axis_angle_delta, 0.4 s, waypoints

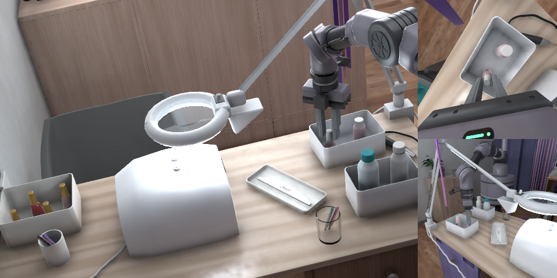R 204 -609 839, 0 -1 -100, -76 64 0, 26. Camera 592 829 1906, -4 -82 -57, -97 17 -16

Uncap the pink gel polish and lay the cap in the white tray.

position: 0.0 0.0 0.1; rotation: 0.01 0.00 -1.00 44.0
